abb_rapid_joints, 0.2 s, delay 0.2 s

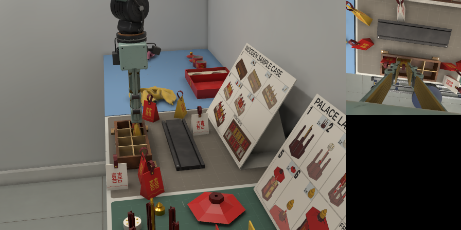R joints -36 53 96 0 31 36, 702 485 106, 0 0 -100, 0 -100 0, 24. Torso joints 225. Camera 644 -803 651, 12 91 -40, 99 -15 -3
MoveAbsJ [-35.8,53.4,95.6,0.3,31.2,35.8], vmax, fine, tool0;
g_MoveTo 24.0;
Set_torso [224.6];

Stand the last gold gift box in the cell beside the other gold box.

MoveAbsJ [-36.1,51.9,92.8,0.2,35.2,38.6], vmax, fine, tool0;
